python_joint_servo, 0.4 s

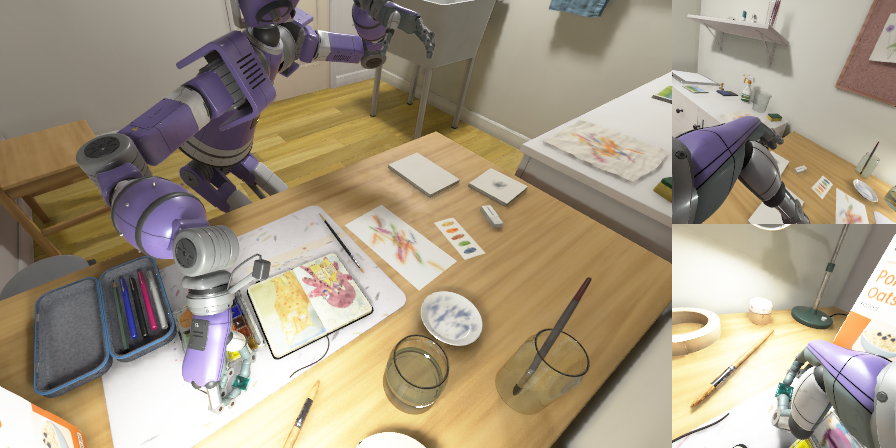R joints -30 75 63 85 49 -63 88, 380 -724 27, 34 -1 -94, -1 -100 0, 6, tips 18 31 106, 18 61 108, 6 44 65, -10 41 58. L joints 101 42 -28 135 62 -89 100, 470 55 302, 23 -76 -60, -97 -20 -11, 96, tips 15 12 123, 21 -106 124, 4 -106 125, -13 -107 122. Torso joints 347. Camera 568 -863 567, -21 68 -70, 95 30 1
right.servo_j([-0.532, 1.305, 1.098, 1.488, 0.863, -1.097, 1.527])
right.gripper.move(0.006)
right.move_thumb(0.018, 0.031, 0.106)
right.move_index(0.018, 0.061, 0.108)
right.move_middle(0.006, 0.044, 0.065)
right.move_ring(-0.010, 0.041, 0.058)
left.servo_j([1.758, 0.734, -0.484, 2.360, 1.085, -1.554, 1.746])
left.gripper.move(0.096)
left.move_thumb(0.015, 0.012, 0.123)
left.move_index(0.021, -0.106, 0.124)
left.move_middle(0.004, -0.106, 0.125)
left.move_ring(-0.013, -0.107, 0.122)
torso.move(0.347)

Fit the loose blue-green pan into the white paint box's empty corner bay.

right.servo_j([-0.586, 1.194, 1.179, 1.772, 0.731, -1.381, 1.831])
right.gripper.move(0.000)
right.move_thumb(0.018, 0.033, 0.105)
right.move_index(0.019, 0.057, 0.106)
left.servo_j([1.759, 0.733, -0.485, 2.359, 1.085, -1.555, 1.746])
